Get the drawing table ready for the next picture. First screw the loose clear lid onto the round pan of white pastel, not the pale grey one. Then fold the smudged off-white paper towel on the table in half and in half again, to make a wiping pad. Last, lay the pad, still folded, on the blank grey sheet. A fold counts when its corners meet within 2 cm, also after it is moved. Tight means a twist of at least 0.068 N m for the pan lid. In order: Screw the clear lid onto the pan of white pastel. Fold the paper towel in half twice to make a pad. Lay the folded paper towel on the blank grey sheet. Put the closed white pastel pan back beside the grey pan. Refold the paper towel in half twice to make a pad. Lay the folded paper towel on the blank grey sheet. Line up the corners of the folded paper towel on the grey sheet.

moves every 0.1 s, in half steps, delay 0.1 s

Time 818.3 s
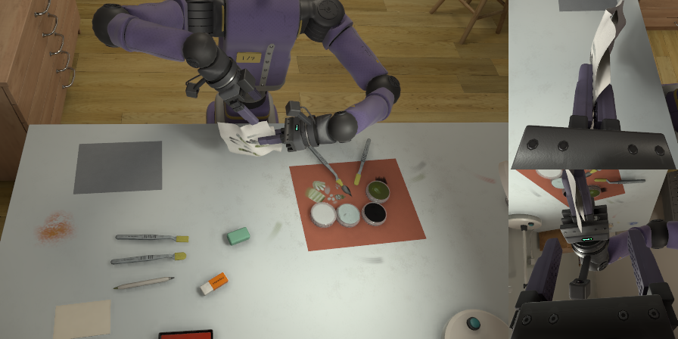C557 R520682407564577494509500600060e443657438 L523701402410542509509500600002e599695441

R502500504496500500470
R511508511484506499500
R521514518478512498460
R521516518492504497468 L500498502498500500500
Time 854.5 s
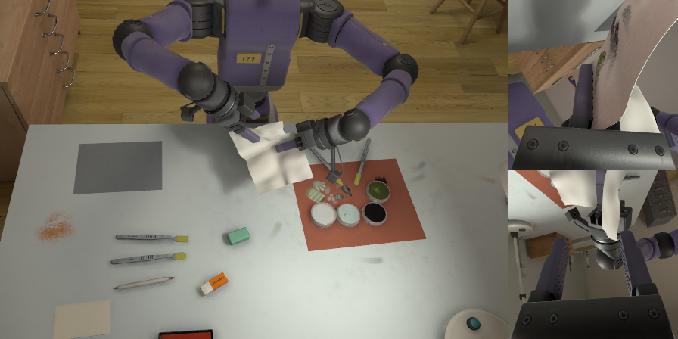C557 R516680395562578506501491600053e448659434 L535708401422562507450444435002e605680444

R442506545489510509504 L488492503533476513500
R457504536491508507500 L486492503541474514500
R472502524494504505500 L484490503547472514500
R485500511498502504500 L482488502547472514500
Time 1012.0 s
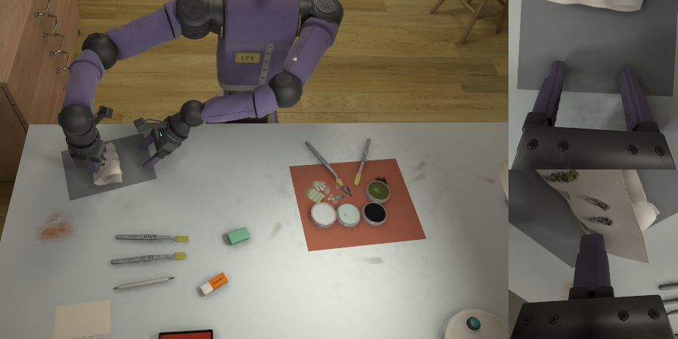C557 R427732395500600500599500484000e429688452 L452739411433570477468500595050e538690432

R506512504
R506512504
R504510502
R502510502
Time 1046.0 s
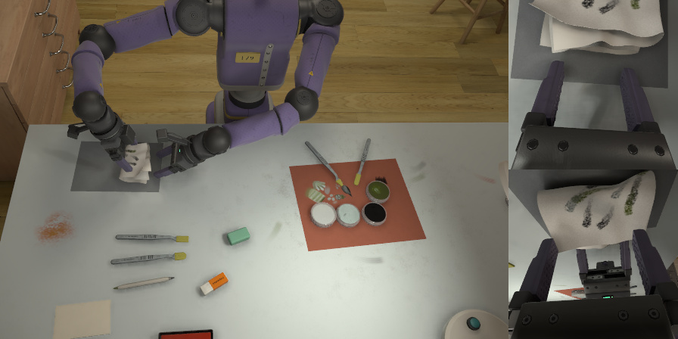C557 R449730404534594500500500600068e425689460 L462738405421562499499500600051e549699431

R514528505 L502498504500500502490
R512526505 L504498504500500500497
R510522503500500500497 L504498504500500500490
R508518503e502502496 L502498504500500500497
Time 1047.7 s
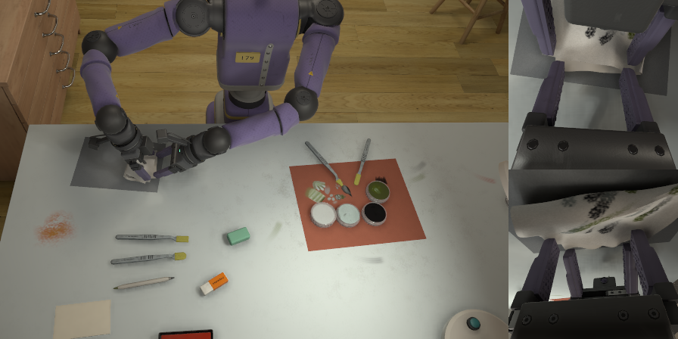C557 R458739404534594501500499600065e426692458 L462738405421562499499500600050e549699431

hold
hold
R502500504500500500500
L502498504498502500496
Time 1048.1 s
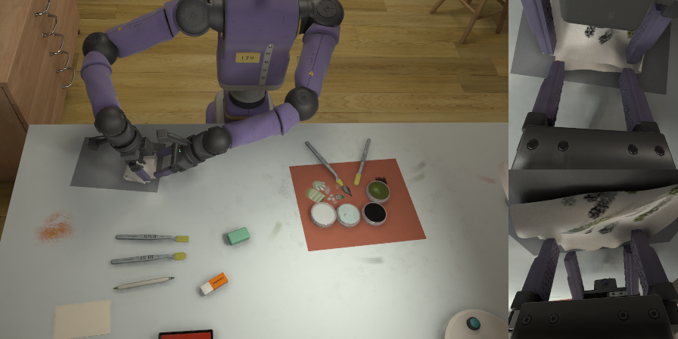C557 R458739404534594502500498600065e427693458 L462738405421562499499500600050e549699431

L500498504498506500500
L499496506500508500500
L501498506500508500500
L500498504500508500500
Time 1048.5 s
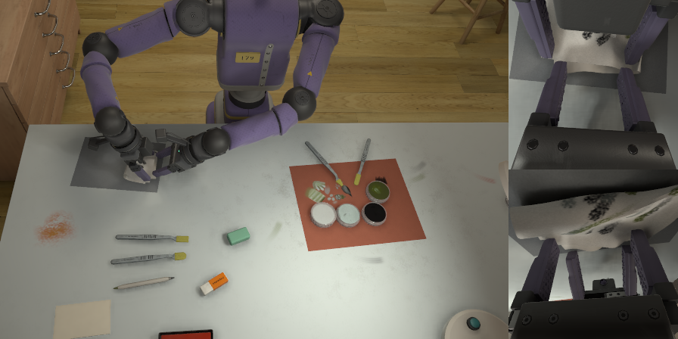C557 R457739404534594502500498600065e427693458 L462738405421562503504500600046e548700431

L500498504500508500500
L499498506500508500500
L501496506500510500500
L501496506500508502500
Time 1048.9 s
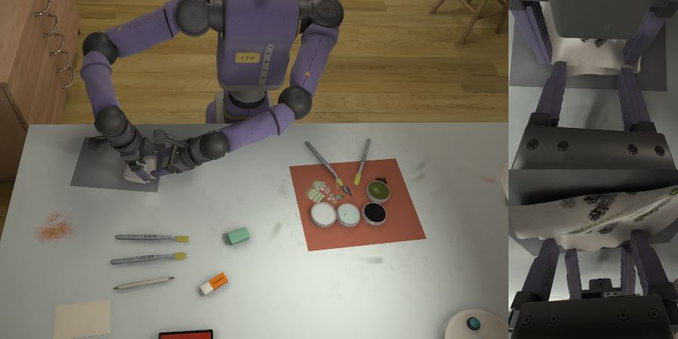C557 R457739404534594502500498600065e427693458 L461738405422562509511500599046e545700432

L502498504500506502500
hold
hold
L502500504
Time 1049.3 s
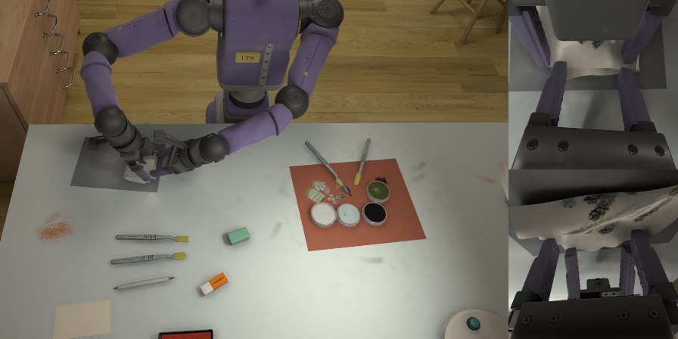C557 R457739404534594502500498600065e427693458 L461738405422561511514500599046e544700433

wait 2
R502498502
hold
R502498502500500500497
R500494502
R498488502498500500500
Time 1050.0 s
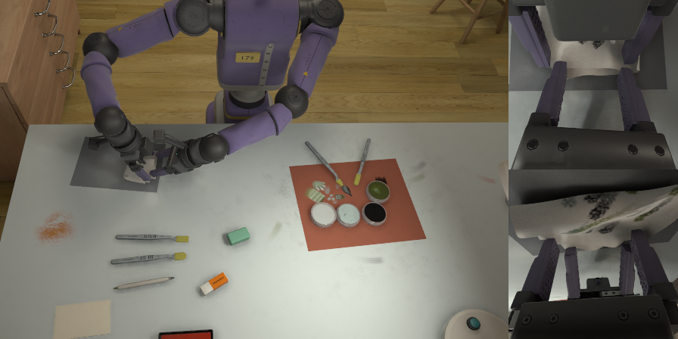C557 R457738404534594502500497600062e427693458 L461738405422561511514500599046e544700433

R496480504496500502500
R488472505496502504500
R480466504497506510500
R469466505499508514500
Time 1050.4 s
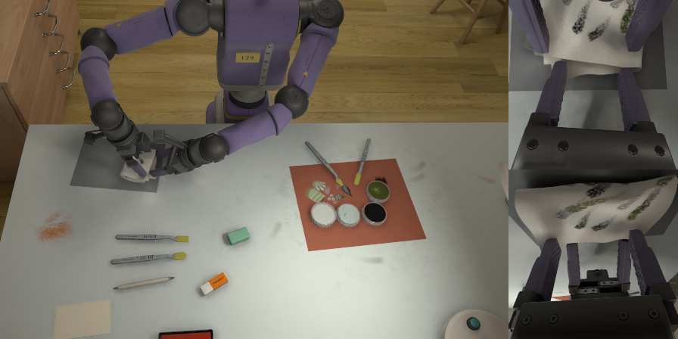C557 R454733404531595499502500600062e425689459 L461738405422561511514500599046e543700433

R457470508501508516503
R447482508500510518496
R441496509500510518500
R447508509503508514500 L504500504
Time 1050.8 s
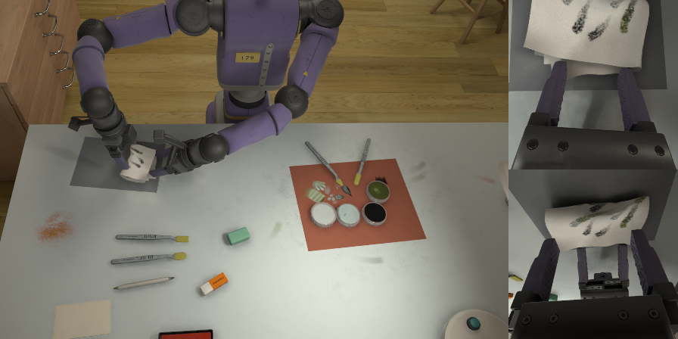C557 R443729405518598498509500600060e424685462 L461738405422561511514500599046e544700433

R461518509501506508500
R477520506500504504500
R492516505
R498510504
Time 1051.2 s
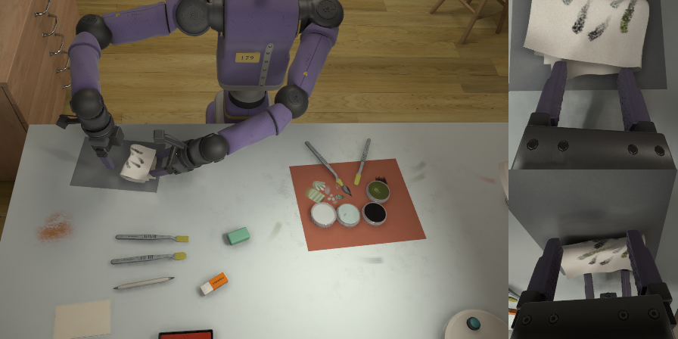C557 R437733406514599498513500599058e423685464 L461738405421561511514500599046e544700433

L504500504500500498500
hold
hold
R502500500500500502495
R504502498502502504483
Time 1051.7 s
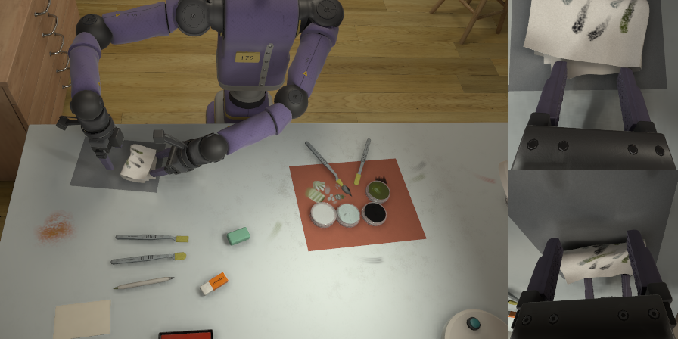C557 R436734406514599498513500599058e423685464 L461738405422561511514500599046e543700433

R505504492501504508500
R503506488501506510486
R503508486501508510500
R505508484501508512489
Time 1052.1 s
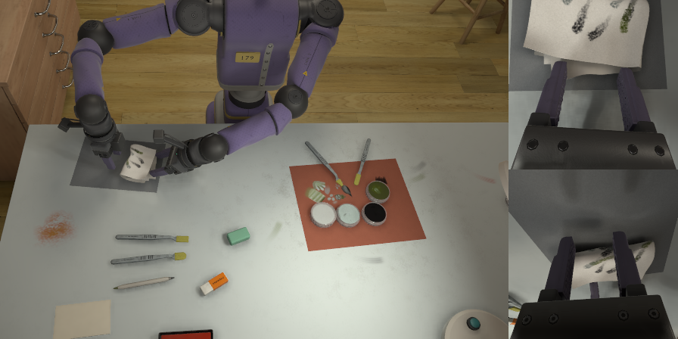C557 R437736404508600499516499599027e425689460 L461738405422561511514500599046e543700433

R507506487501506510500
R509506491501504508500
R511504493499504506500
R512500497
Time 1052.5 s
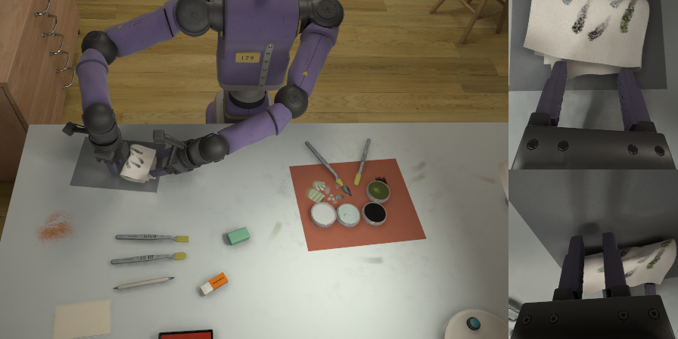C557 R438737401501600500521500598017e427692456 L461738405422561511514500599046e543700433

R512498499
R514498499
R516498499
R516498501
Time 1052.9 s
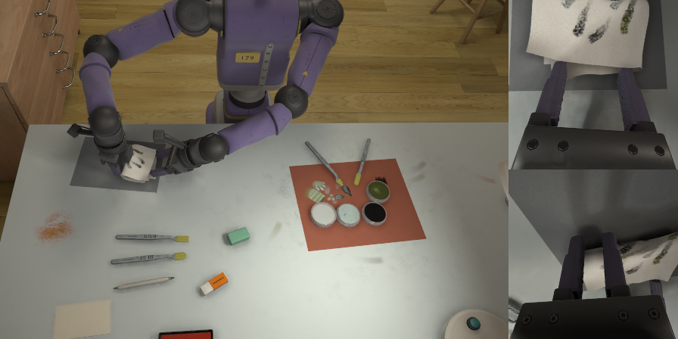C557 R441738400500600500521500598017e428693455 L461738405422561511514500599046e543700433

R514498501
R512498499
R510498501
R508500503
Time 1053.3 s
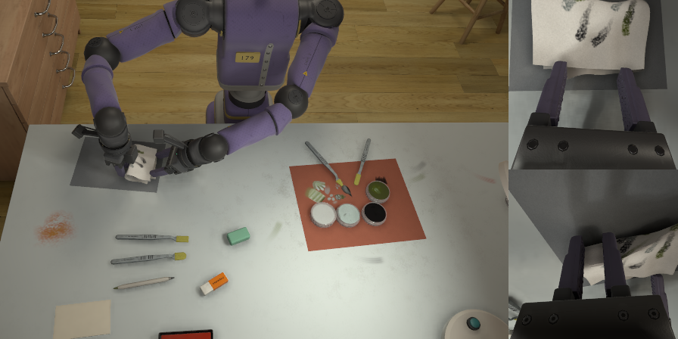C557 R443737399500600500521500598017e429693454 L461738405422562511514500599046e543700433

R506500503
hold
hold
R502498502500496500500
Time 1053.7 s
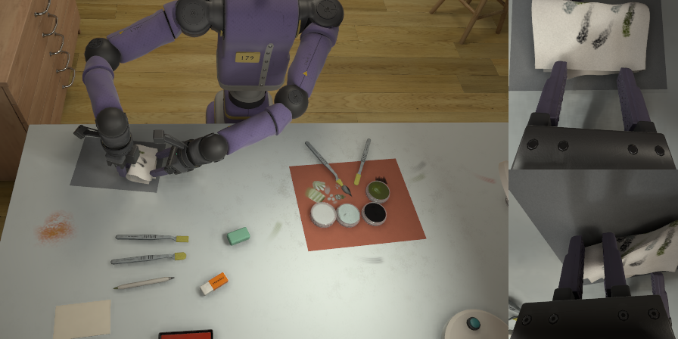C557 R444738399500600500521500598017e429693454 L461738405422562511514500599046e543700433

R502500502500492498500
R502500502500488496500
R500500502500484496500
R498500504498482496500
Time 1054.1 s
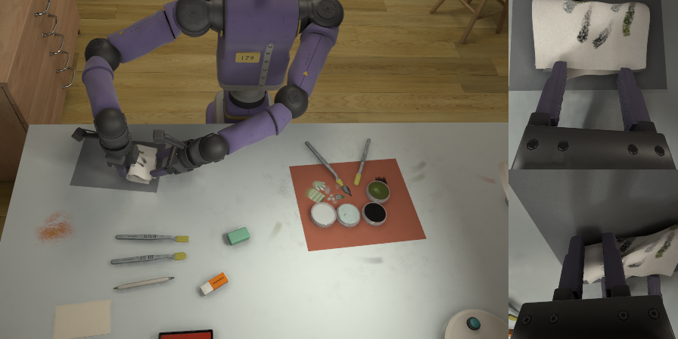C557 R443738399502600500512499599017e429693454 L461738405422561511514500599046e543700433

R498500504498480496500
R500500504498480496500
R500500504499482494508
R499500508501486494500
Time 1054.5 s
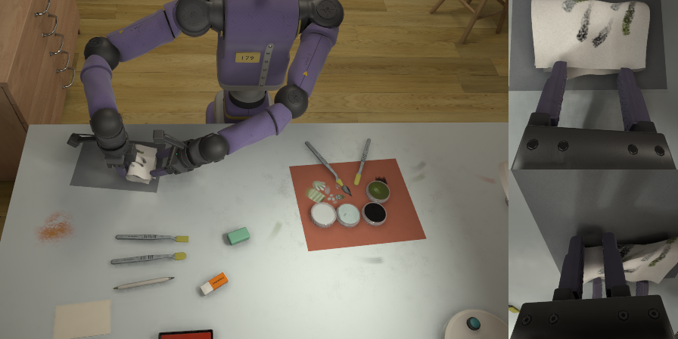C557 R443738399507600500497500600017e428693455 L461738405422561511514500599046e543700433

R499500510500492496517
R499500512500498496500
R501500512500500496512
R501498514500500496500
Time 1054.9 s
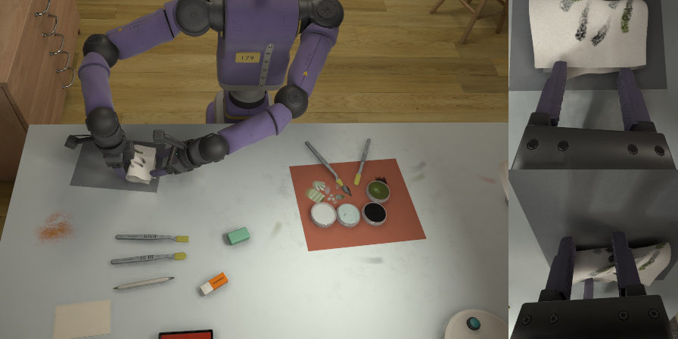C557 R442739401510600501494500600044e427692456 L461738405422561511514500599046e543700433

R501498514500500496508
R501500512498500496500
R503500512498502496504
R505500510500508498500
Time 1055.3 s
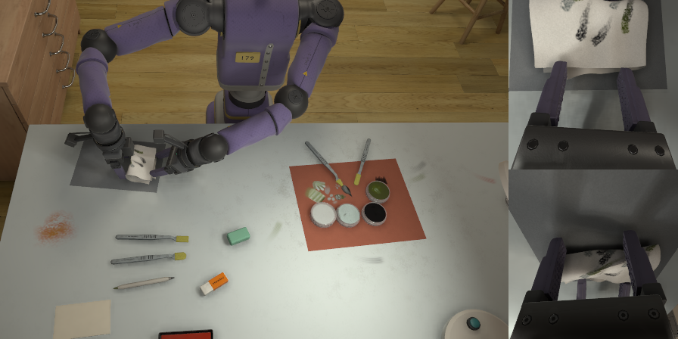C557 R442739403513599500494501600056e426690459 L461738405422561511514500599046e543700433

R505498508500512498500
R506498504500516498500
R508498503500520500500
R510498503500518500500
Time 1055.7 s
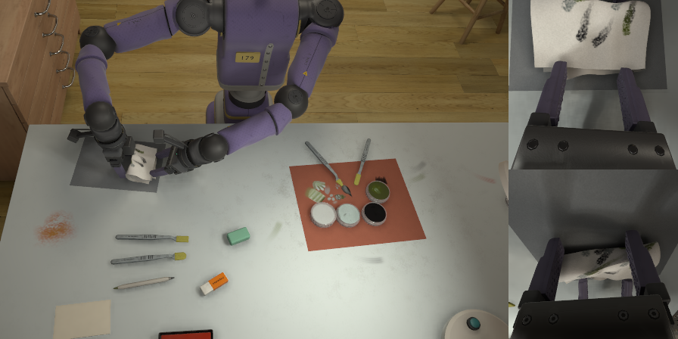C557 R443739404514599499506500600056e425690460 L461738405422561511514500599046e543700433

R510498503500512500500
R510498501500506500500
R510496501
R510496501
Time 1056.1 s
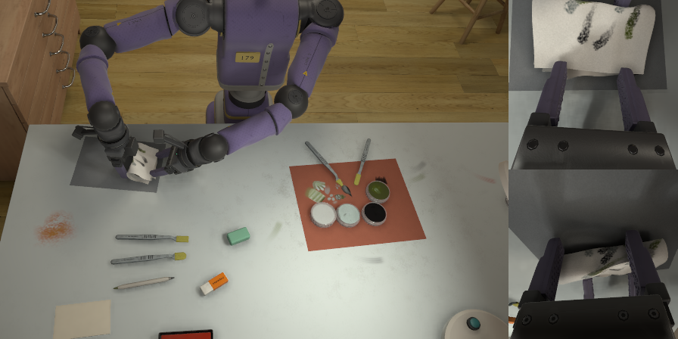C557 R445739404514599498512500599056e425690460 L461738405422562511514500599046e543700433

R510496501
hold
R506498501500502500500
hold
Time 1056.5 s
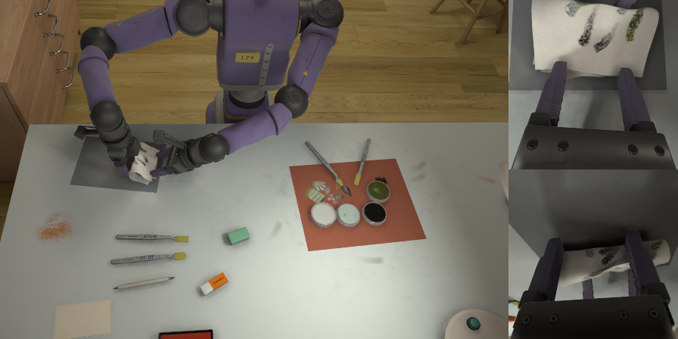C557 R446738404514599499512500599056e426690459 L461738405422562511514500599046e543700433

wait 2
R504498502
R506498503
R506496503
R508496501498498500500
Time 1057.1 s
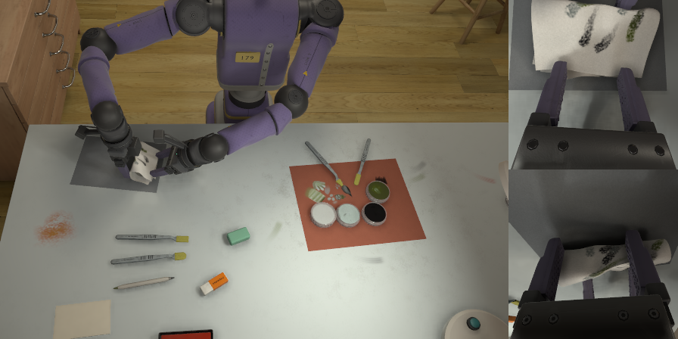C557 R447738404514599499512500599056e426691459 L461738405422562511514500599046e544700433

R510496501
R512496501
R512496501500500500500
R512496501
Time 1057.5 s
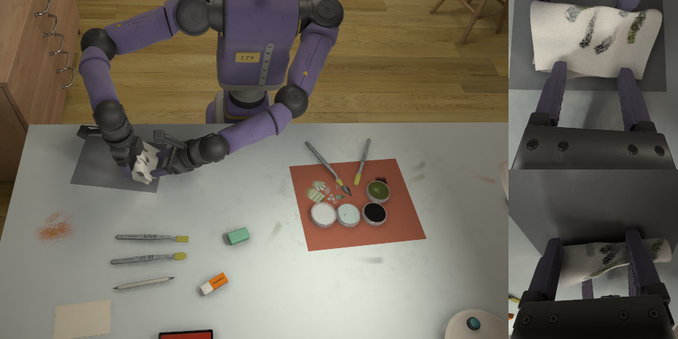C557 R448737403514599498511500599056e426691459 L461738405422562511514500599046e544700433

hold
R506498503
hold
R502498502500498500500
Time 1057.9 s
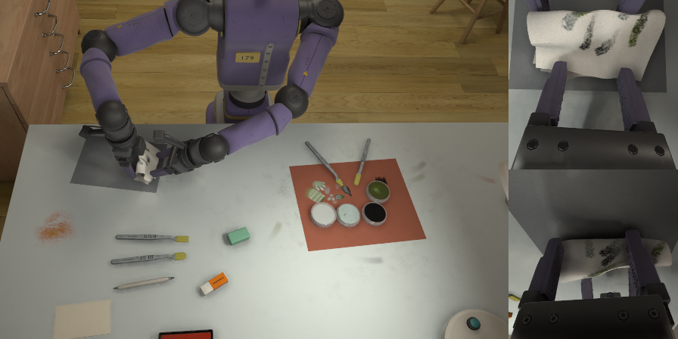C557 R450737403514599499511500599056e426691458 L461738405422562511514500599046e544700433

hold
hold
R500500504498502500503
R496500504
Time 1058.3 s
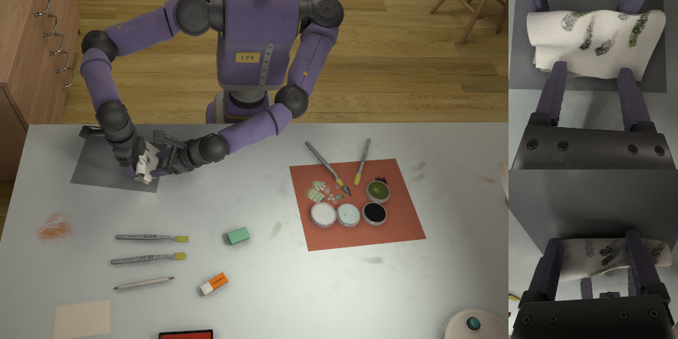C557 R449737403514599499510500599056e426691458 L461738405422562511514500599046e543700433

R492500503500500500500
R488502505
R485502507500500500497
R485500507
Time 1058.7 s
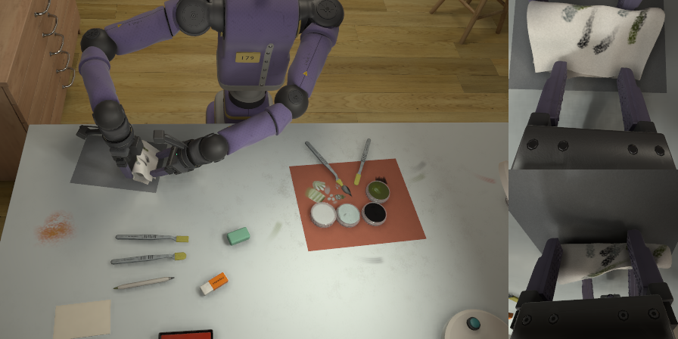C557 R447737404514599498511500599059e426690459 L461738405422562511514500599046e543700433

R481494506500500502500
R479488508499498506510
R477482510501498508500
R477476510501498508500
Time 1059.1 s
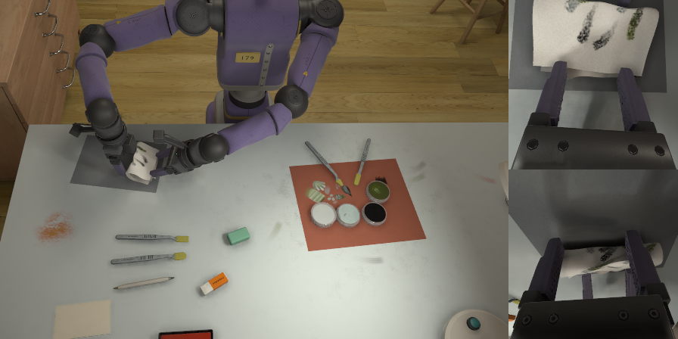C557 R442736405512599499510500600056e425688461 L461738405422562511514500599046e543700433

R481480508499498506500
R487486509499500506500
hold
hold
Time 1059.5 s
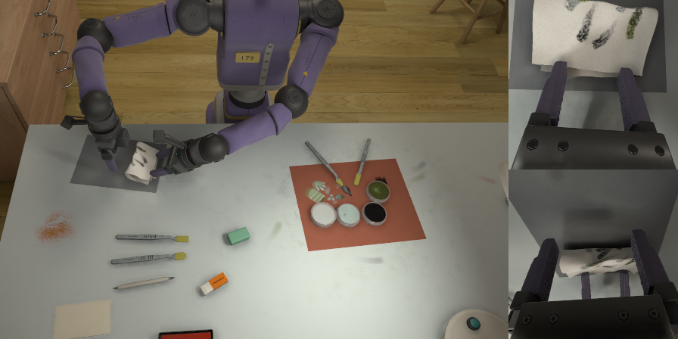C557 R438732406507600499509500600066e424686462 L461738405422562511514500599046e543700433

R502498502
hold
R502498502500500500490
R506496499500504502500
R509492493502508504469
R515488485501514506500
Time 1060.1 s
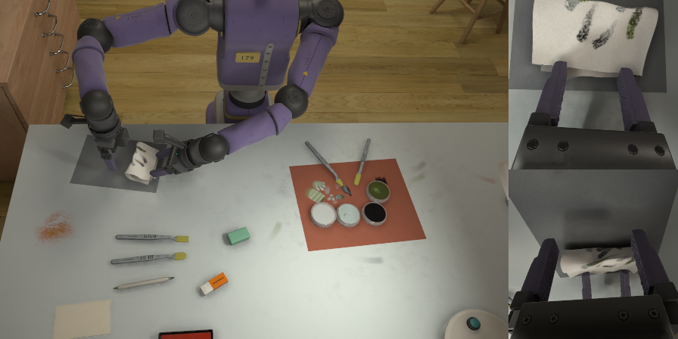C557 R439732405506600499511500599058e425687460 L461738405422562511514500599046e543700433

R520488482501520510472
R522492482501518508500
R521496486500514504491
R519498492500510502500
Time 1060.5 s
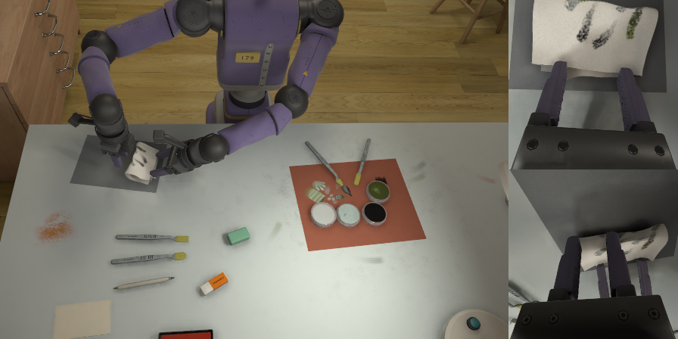C557 R443730401500600500524500597016e428691454 L461738405422562511514500599046e543700433

R516502495500508500500
R512508497
R508510499500502500500
R506512501
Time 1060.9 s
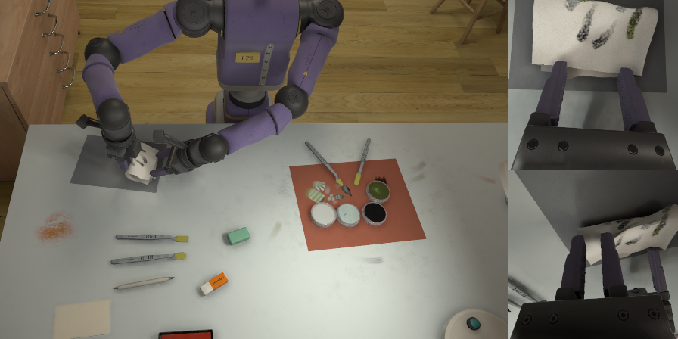C557 R446731399500600500529500596014e429693452 L461738405422562511514500599046e543700433

R504514502
R504514502
R504514502
R504512502
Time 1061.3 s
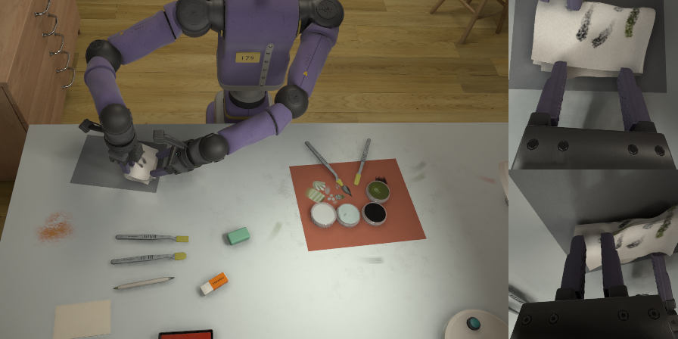C557 R446735399500600500529500596014e429694452 L461738405422562511514500599046e543700433

R504510502
R504508502
R504508500
hold
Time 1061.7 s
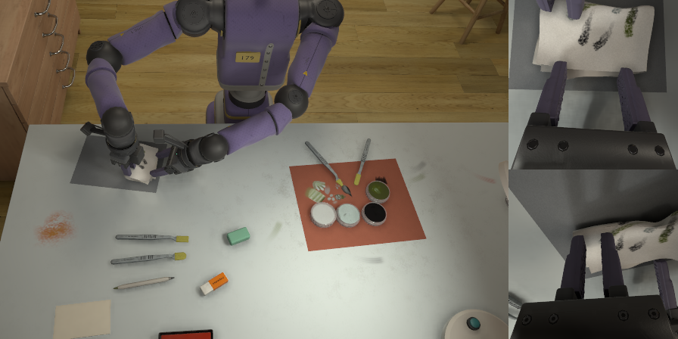C557 R447737399500600500529500596014e430695452 L461738405422562511514500599046e543700433

hold
hold
hold
hold
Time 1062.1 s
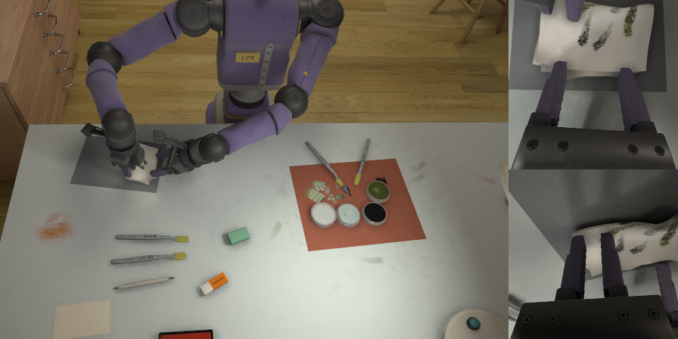C557 R447737399500600500529500596014e430695452 L461738405422562511514500599046e543700433

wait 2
R504500502
R506502503
R506502503
R506504503
R506506503
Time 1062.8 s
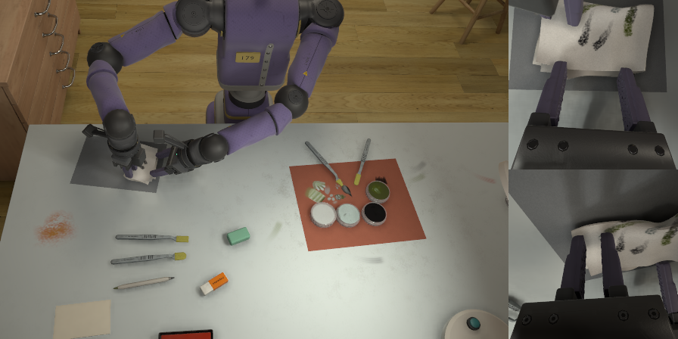C557 R448738399500600500529500596014e430695452 L461738405422562511514500599046e543700433

R504504502
R504504502
R504504502
hold
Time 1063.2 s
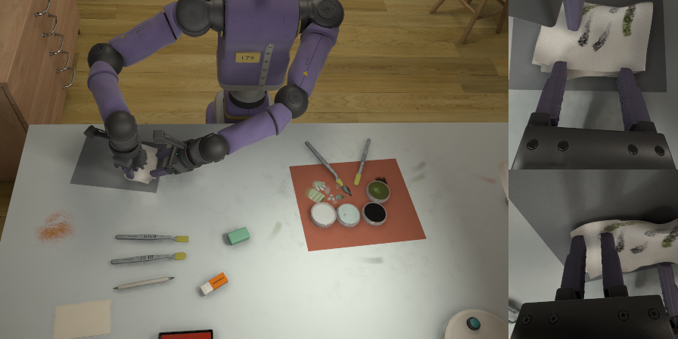C557 R448739399500600500529500596014e430696452 L461738405422562511514500599046e543700433

hold
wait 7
R502494502
R502488502
R500486502498498500500
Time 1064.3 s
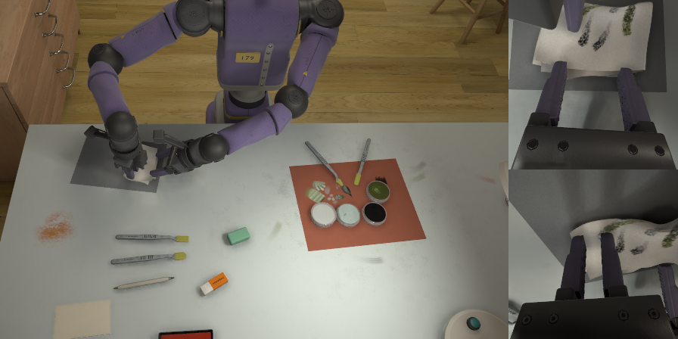C557 R448739399500600500529500596014e430695452 L461738405422562511514500599046e543700433

R496486506498492500500
R491488507500488500500
R489494507500486500500
R491500507500484500500
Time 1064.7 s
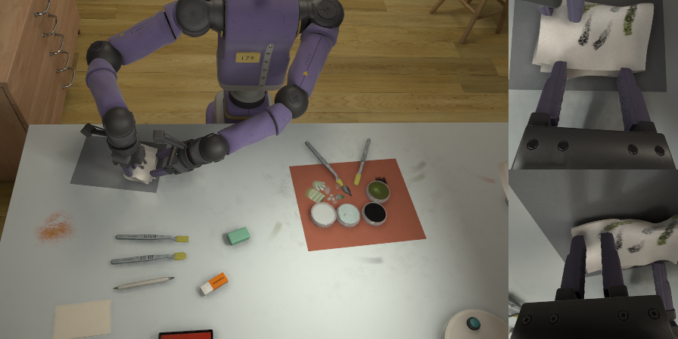C557 R446736399500600500523500597014e429694453 L461738405422562511514500599046e543700433

R496504506500488500500
R500508504
R502510502
R502510502
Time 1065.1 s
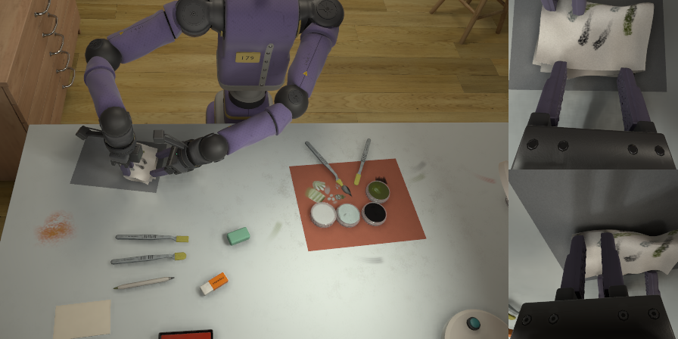C557 R445738400500600500516500599014e429694454 L461738405422562511514500599046e543700433

R502508502
hold
R504502502
hold
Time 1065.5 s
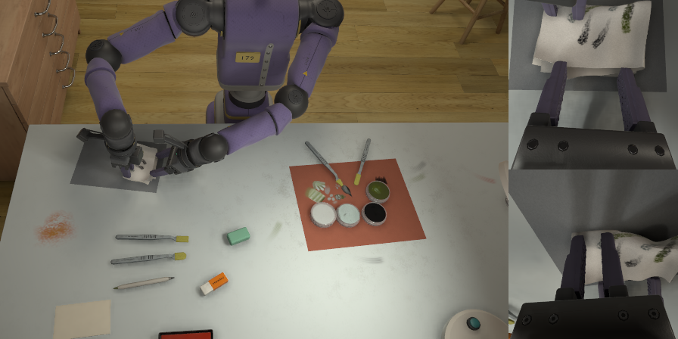C557 R445739400500600500516500599014e429695454 L461738405422562511514500599046e543700433

hold
hold
hold
R502500502
R502502502
hold
hold
R502502502
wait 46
L503498506
L504496504500500500504
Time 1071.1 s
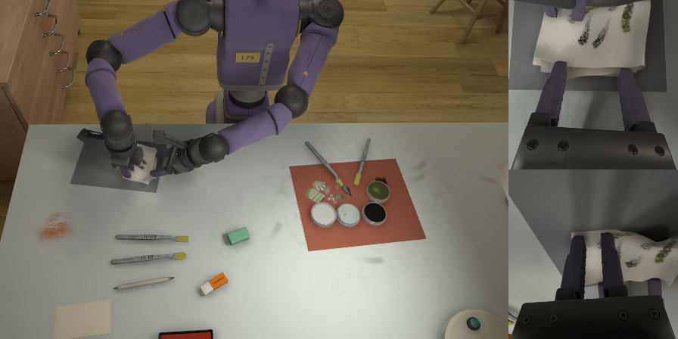C557 R445740400500600500516500599014e429695453 L461738405422562511514500599046e544700433

L508494503
L514492503
L520490502
L522492502
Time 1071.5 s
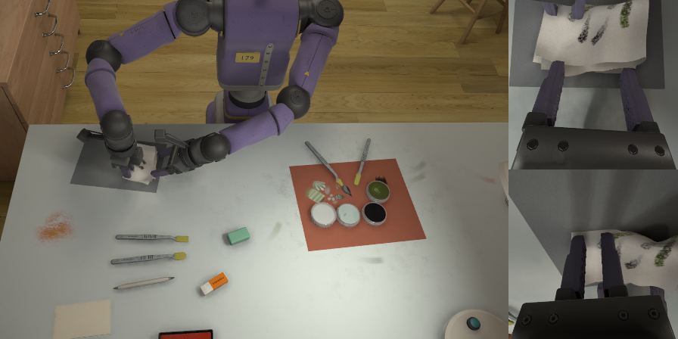C557 R445740400500600500516500599014e429695454 L462737405422562511514500599050e547700432

L516494501
L510496501
L508496503
hold
